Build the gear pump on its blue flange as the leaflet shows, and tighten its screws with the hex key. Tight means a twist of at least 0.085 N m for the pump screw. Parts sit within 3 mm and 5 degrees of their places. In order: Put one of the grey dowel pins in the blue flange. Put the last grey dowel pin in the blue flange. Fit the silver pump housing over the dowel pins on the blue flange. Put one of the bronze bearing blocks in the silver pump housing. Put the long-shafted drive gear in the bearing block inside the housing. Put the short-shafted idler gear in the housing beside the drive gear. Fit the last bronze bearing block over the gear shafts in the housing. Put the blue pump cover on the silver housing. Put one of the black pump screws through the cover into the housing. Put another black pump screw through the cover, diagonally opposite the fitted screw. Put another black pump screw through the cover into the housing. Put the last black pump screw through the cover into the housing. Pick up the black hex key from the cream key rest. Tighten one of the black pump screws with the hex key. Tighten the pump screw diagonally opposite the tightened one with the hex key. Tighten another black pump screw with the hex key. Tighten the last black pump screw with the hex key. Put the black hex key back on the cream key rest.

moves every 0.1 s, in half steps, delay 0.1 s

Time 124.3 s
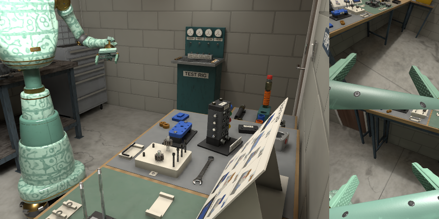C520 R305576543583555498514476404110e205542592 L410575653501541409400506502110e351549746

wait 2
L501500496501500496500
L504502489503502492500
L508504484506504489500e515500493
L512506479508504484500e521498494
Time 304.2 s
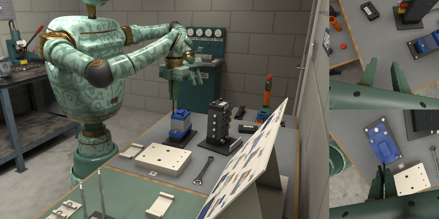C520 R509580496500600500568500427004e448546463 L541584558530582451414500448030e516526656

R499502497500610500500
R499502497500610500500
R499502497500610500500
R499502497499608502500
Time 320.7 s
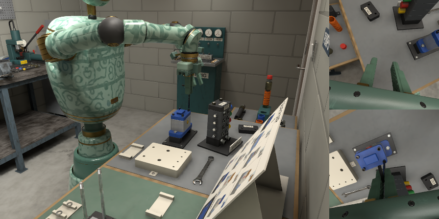C520 R524578506501600500547500588004e458515477 L541584558530582451414500448030e516526656

R499498496499386502500
R498498495500386500500
R497500497498386499500
R499500497498388499500
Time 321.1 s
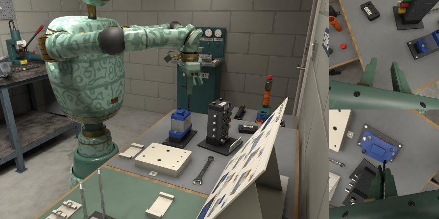C520 R524577505500600500464500593004e458523475 L541584558530582451414500448030e516526656

R501498498500388500500
R501498498500388500500
R501500498498386499500
R500500500500388500500
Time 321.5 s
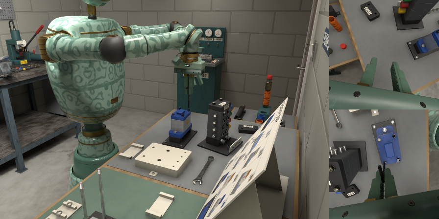C520 R525577504500600500406500534004e459529474 L541584558530582451414500448030e516526656

R500500500500388500500
R500500500500386500500
R500498500498390499500
R500498500498388499500
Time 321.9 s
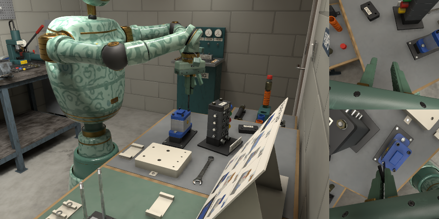C520 R525577504500600500413500451004e459535476 L541584558530582451414500448030e516526656

R499498502500388500500
R499500502500386500500
R497500501500386500500
R497498501500388500500
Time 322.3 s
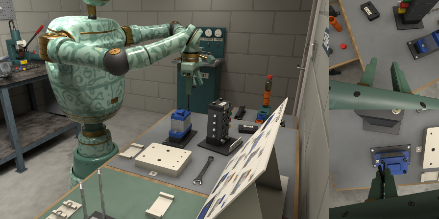C520 R525577504500600500479500402004e460541478 L541584558530582451414500448030e516526656

R497498501500388500500e502516507
R497500501500388500500
R498500499500396500500
R498498499500436500500
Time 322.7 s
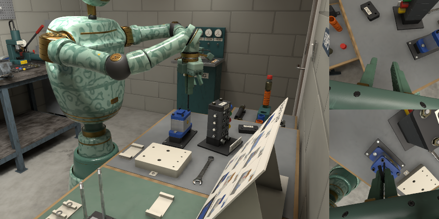C520 R525577504500600500560500420004e461545480 L541584558530582451414500448030e516526656

R497498501500476500500
hold
hold
R502504507500498500500
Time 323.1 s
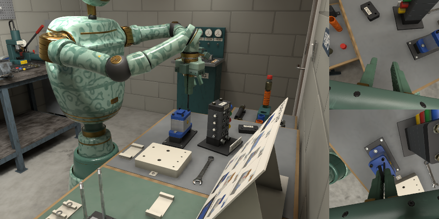C520 R525577504500600500574500433004e461547481 L541584558530582451414500448030e516526656

R504508512500496500500
R503508510500496500500
R501506504
R500506500
